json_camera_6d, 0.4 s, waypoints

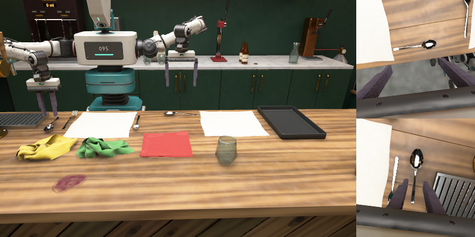R -607 -24 1237, -1 91 40, -100 3 -9, 39. L 16 -179 1348, 0 92 40, -100 1 -3, 128. Base. Camera 1463, 1 -91 -40
{"right": {"position": [-0.607, -0.024, 1.237], "rotation": [0.092, 0.404, -0.910, -0.996, 0.030, -0.088], "gripper": 0.039}, "left": {"position": [0.016, -0.179, 1.348], "rotation": [0.032, 0.403, -0.915, -0.999, 0.009, -0.031], "gripper": 0.128}, "base": [0.000, 0.000, 0.000]}

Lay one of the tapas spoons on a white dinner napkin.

{"right": {"position": [-0.604, -0.017, 1.239], "rotation": [0.101, 0.403, -0.910, -0.995, 0.032, -0.096], "gripper": 0.040}, "left": {"position": [0.016, -0.179, 1.348], "rotation": [0.032, 0.403, -0.915, -0.999, 0.009, -0.031], "gripper": 0.128}, "base": [0.000, 0.000, 0.000]}
